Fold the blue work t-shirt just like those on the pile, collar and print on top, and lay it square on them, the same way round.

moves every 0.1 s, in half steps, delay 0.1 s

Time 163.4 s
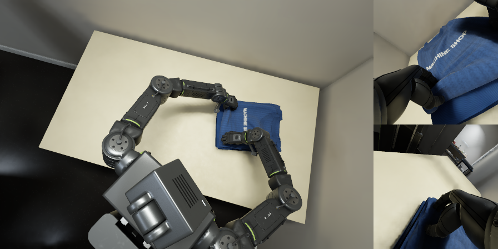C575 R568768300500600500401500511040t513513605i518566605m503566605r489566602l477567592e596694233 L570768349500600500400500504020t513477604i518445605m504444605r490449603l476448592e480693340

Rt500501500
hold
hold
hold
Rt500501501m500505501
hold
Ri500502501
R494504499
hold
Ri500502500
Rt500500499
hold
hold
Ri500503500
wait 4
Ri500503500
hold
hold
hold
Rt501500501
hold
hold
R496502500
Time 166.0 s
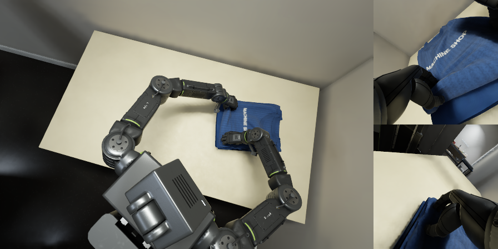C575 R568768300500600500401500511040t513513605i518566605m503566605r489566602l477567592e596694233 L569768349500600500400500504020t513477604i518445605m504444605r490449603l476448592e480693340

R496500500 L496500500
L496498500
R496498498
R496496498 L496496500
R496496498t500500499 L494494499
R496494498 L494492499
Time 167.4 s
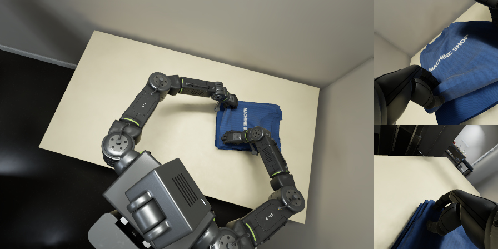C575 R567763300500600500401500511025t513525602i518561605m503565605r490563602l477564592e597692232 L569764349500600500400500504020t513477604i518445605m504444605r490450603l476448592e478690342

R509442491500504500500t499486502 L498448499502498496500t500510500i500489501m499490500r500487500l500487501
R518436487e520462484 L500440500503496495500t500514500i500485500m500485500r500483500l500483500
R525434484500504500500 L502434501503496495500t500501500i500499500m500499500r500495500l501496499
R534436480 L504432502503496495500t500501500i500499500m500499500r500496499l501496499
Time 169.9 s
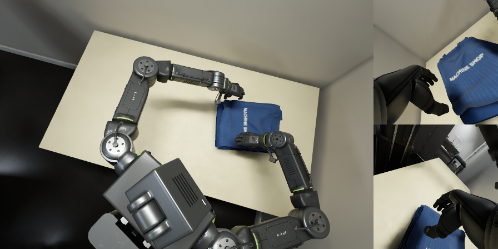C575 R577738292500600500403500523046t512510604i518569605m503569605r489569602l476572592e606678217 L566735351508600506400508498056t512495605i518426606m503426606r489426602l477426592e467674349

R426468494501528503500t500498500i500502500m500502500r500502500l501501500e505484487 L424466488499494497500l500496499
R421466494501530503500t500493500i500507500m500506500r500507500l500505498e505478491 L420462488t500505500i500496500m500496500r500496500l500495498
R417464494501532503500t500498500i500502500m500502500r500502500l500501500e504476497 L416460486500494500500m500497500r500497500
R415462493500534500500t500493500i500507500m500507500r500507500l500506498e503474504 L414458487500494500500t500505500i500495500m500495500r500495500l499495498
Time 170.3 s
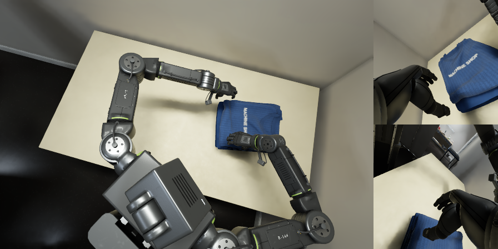C575 R566733291500600500407500538055t512505604i518573605m503573605r489574602l477575592e607675215 L555730350509599506401510495065t512499605i518422606m503422606r489422602l477422591e454671351

R415462493500534500500t500498500i500502500m500502500r500502500l500503499 L412458486501494498500
R417462494501532503500t500493500i500507500m500507500r500507500l500507497 L414460487501494498500t500505500i500495500m500495500r500495500l500496498
R420464493501530503500t500497500i500502500m500502500r500502500l500503499 L416462486501494498500
R424466493501530503500t500493500i500507500m500507500r500507500l500506497 L423464487500494500500t500504499i500497499m500496499r500496500l500497498
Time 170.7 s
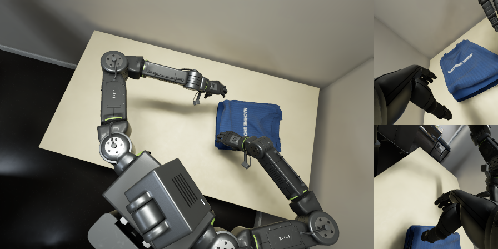C575 R553727290501600500416501554067t512500604i518579606m503579606r489579602l477580590e607670215 L541723348510599507401511491076t512505605i518416606m503417606r489416602l476417588e440668350

R430470491501528503500t500497500i500502500m500503500r500503500l500502499 L429466489500494500500i500498499m500496499r500496500l500497498
R439474494502524501500t501494499i500506499m500507500r500507500l500505497 L438470489t500503499i500497499m500496500
R447478494500520500500t501497499i500502499m500504499r500503500l500503499 L447474489500496500500i500496499
R457482495500516500500t500496499i500505498m500505500r500504500l500504498 L456480492i500496498r500499500l499496498
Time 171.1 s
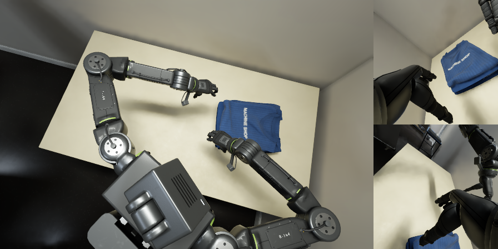C575 R541722290500600500425500567078t512494604i518584606m503585606r489586602l477584588e607668219 L529718346511599508401512488081t512509604i518415606m503412605r489411602l477416588e428666347

R468486496499512502500i500503499 L467484494i500498499
R481490497
R490494497502504501500 L491494495
L497496496500500500500
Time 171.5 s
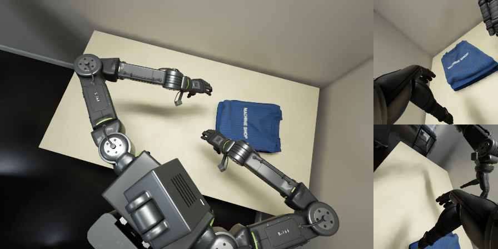C575 R535720289500600500431500572081t512490603i518589604m503590606r489590602l477588586e606667222 L523715346511599508402512487081t512510603i518411604m503411605r489410602l476412586e422665344

L499498497t500501500
R499500497500500500500
hold
hold
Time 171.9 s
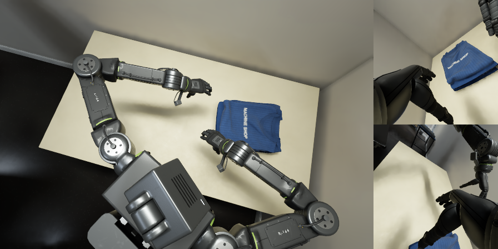C575 R535720289500600500431500573081t512490603i518589604m503590606r489590602l477588586e606667223 L523715345511599508402512487081t512511603i518411604m503411605r489410602l476412586e421665344

hold
hold
hold
hold
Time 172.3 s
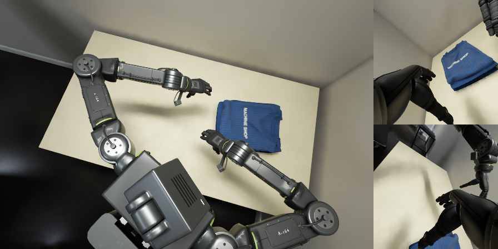C575 R535720289500600500431500573081t512490603i518589604m503590606r489590602l477588586e606667223 L523715346511599508402512487081t512511603i518411604m503411605r489410602l476412586e421665344

hold
hold
hold
hold
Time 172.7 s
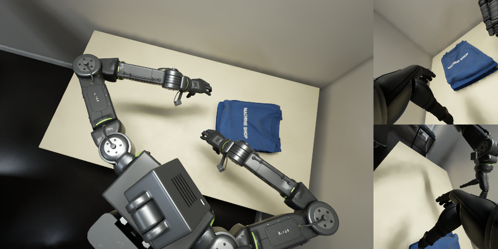C575 R535720289500600500431500573081t512490603i518589604m503590606r489590602l477588586e606667223 L523715346511599508402512487081t512511603i518411604m503411605r489410602l476412586e421665344

done
